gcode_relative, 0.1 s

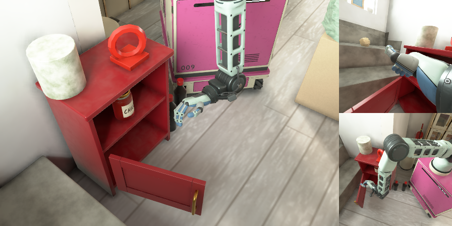R 931 -286 456, 60 -41 -69, -6 -88 47, 0, tips 66 64 64, 18 60 106, 3 60 106, -11 61 102, -23 62 92. Camera 1551 -399 1193, -67 6 -74, 11 99 -2

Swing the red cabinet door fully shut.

G91 G1 X16.9 Y-2.4 Z-13.7 A-0.9 B0.7 C3.6 S0.0
